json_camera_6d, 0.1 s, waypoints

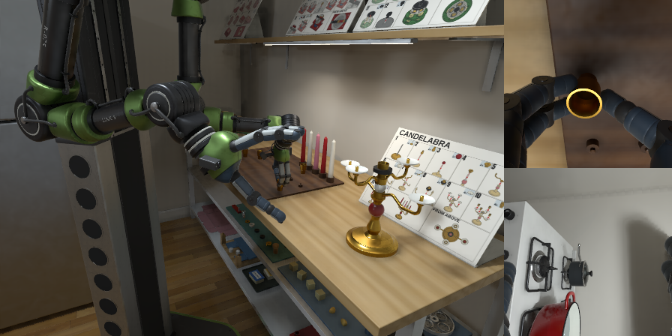R 52 13 509, 90 28 -34, 13 -91 -40, 126, tips 0 -75 146, 12 74 147, -12 74 147. L 108 51 1223, 1 94 35, -31 -33 89, 18, tips 0 17 143, 12 -17 146, -12 -18 146. Base. Camera 535, 0 -93 -36
{"right": {"position": [0.052, 0.013, 0.509], "rotation": [0.423, -0.319, 0.848, 0.127, -0.906, -0.404], "gripper": 0.126, "thumb": [0.000, -0.075, 0.146], "index": [0.012, 0.074, 0.147], "middle": [-0.012, 0.074, 0.147]}, "left": {"position": [0.108, 0.051, 1.223], "rotation": [-0.950, 0.115, -0.291, -0.313, -0.331, 0.890], "gripper": 0.018, "thumb": [0.000, 0.017, 0.143], "index": [0.012, -0.017, 0.146], "middle": [-0.012, -0.018, 0.146]}, "base": [0.000, 0.000, 0.000]}

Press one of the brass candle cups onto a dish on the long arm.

{"right": {"position": [0.052, 0.013, 0.509], "rotation": [0.423, -0.320, 0.848, 0.127, -0.906, -0.405], "gripper": 0.126, "thumb": [0.000, -0.075, 0.146], "index": [0.012, 0.074, 0.147], "middle": [-0.012, 0.074, 0.147]}, "left": {"position": [0.109, 0.037, 1.218], "rotation": [-0.952, 0.111, -0.287, -0.307, -0.342, 0.888], "gripper": 0.004, "thumb": [0.000, -0.002, 0.135], "index": [0.012, 0.001, 0.139], "middle": [-0.012, 0.000, 0.139]}, "base": [0.000, 0.000, 0.000]}
